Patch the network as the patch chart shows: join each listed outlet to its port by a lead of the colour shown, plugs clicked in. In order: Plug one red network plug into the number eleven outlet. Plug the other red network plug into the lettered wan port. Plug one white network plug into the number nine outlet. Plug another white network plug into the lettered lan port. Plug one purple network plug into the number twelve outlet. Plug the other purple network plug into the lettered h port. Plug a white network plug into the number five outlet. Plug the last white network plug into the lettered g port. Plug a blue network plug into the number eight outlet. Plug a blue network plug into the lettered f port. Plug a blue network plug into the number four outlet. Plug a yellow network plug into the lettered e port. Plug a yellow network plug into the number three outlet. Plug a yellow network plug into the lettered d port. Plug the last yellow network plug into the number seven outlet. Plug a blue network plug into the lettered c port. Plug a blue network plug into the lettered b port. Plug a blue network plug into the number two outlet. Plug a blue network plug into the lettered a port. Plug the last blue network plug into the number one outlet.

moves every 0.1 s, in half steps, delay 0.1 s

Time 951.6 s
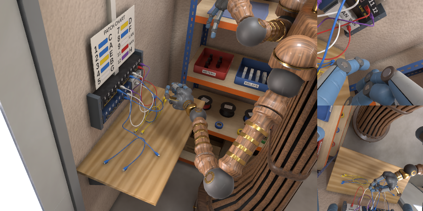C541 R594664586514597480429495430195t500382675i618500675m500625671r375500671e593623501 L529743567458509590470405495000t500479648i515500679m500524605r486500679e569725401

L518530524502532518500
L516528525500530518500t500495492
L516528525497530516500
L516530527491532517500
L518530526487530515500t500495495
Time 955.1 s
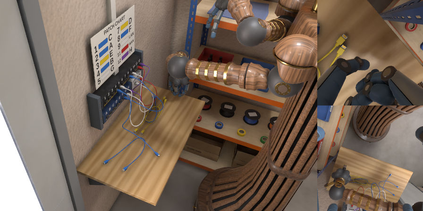C541 R594664586514597480429495430195t500382675i618500675m500625671r375500671e594623500 L542797619501600500538500592000t500479646i515500679m500524605r486500679e533682525

L421502535t500495495
L436502528t500495496
L453502518t500495496
L471500511
L488498505t500495492
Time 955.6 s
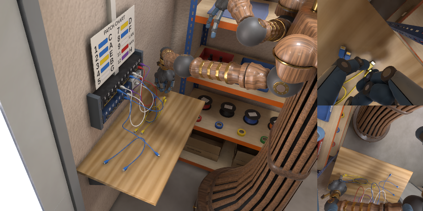C541 R594664586513597480429495430195t500382675i618500675m500625671r375500671e594623500 L522798627501600500538499592000t500479648i515500679m500524605r486500679e541686533

hold
L502498498t500495492
Lt500495493
hold
Lt500495495
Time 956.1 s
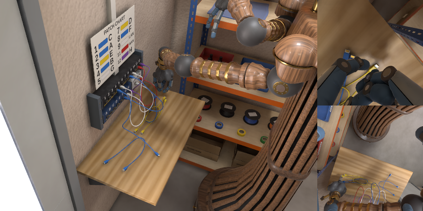C541 R594664586514597480429495430195t500382675i618500675m500625671r375500671e594623500 L520798628500600501538499592000t500479646i515500679m500524604r486500679e541686534

hold
L500498498t500495496
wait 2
Lt500495492
Li505500500r495500500
Lt500495492
Lr495500500
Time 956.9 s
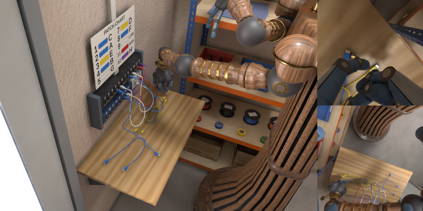C541 R594664586514597480429495430195t500382675i618500675m500625671r375500671e594623500 L519798628500600501538499592000t500479647i515500679m500524605r486500679e541686534

Li502500500
Lt500495494
Lt500495495
Lt500495496
Lt500495496
hold
